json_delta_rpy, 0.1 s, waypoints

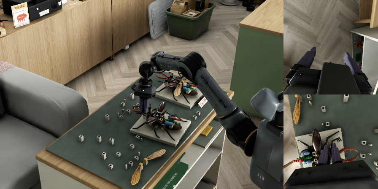R 196 -737 965, 17 21 -96, 51 -85 -10, 13. L 461 -37 707, 0 0 -100, 0 -100 0, 94. Base. Camera 1135 634 2110, -47 -70 -54, -84 55 2

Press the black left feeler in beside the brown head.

{"right": {"position": {"x": -2.1, "y": -2.4, "z": -2.6}, "rotation": {"roll": 0.2, "pitch": 0.1, "yaw": 0.1}, "grip": 0.00}, "left": {"position": {"x": 0.3, "y": 0.8, "z": 0.2}, "rotation": {"roll": 0.1, "pitch": 0.0, "yaw": 0.0}}, "base": {"forward": 0.8, "left": -0.3, "turn_left": 0.0}}
